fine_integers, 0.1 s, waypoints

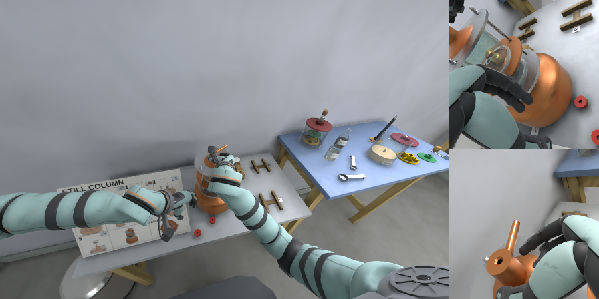R 516 -93 299, 80 43 -41, 35 -90 -26, 27, tips 13 13 104, 14 69 105, 5 36 62. L 379 34 206, 0 0 -100, -67 74 0, 39, tips 13 -14 104, 20 -65 105, 5 -65 105. Base. Head -14 37. Camera 124 -20 694, 72 -19 -67, -24 -97 2
51615,-9282,29947,-23192,-2347,-13998,2708,1278,1271,10399,1387,6867,10536,527,3610,6222,37895,3433,20573,11267,-29318,18,3890,1275,-1366,10429,1958,-6520,10549,545,-6513,10505,0,0,0,-2452,6473

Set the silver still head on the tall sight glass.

50116,-11282,30265,-23197,-2347,-14011,2570,1278,1371,10399,1287,6667,10536,528,3611,6234,37399,2811,15738,11340,-29310,21,3794,1285,-1399,10441,1957,-6478,10518,561,-6448,10458,6,0,2,-2453,6490
